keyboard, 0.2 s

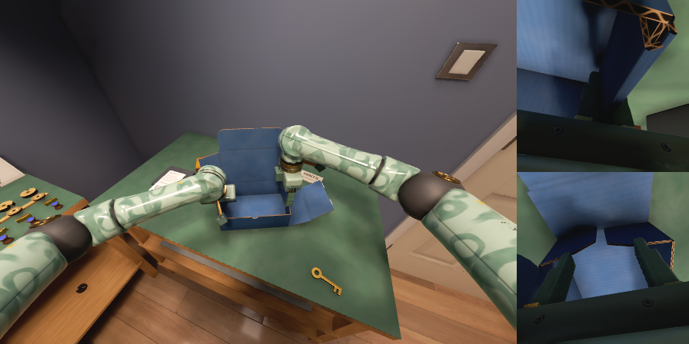R 97 453 386, 1 100 -2, 10 -2 -99, 70. L -129 505 394, -2 90 43, -100 1 -8, 9. Base. Camera 541, 0 67 74, 100 0 0

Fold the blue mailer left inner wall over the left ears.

L> d1 r3 x9
